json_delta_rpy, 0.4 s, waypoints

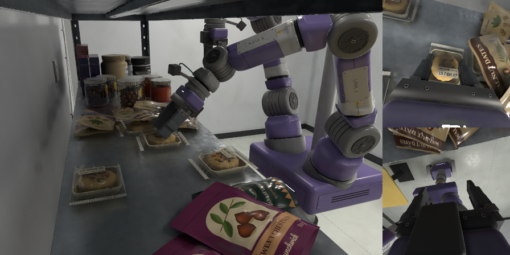R 334 -137 1413, 0 0 -100, 0 -100 0, 94. L 564 70 1292, 71 0 -71, 0 -100 0, 61. Camera 718 772 1549, -30 -89 -34, -95 32 1

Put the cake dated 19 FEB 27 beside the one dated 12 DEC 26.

{"right": {"position": {"x": 0.9, "y": 0.7, "z": -0.1}}, "left": {"position": {"x": 41.3, "y": 55.9, "z": -2.0}, "rotation": {"roll": 0.1, "pitch": -0.2, "yaw": -1.7}}}
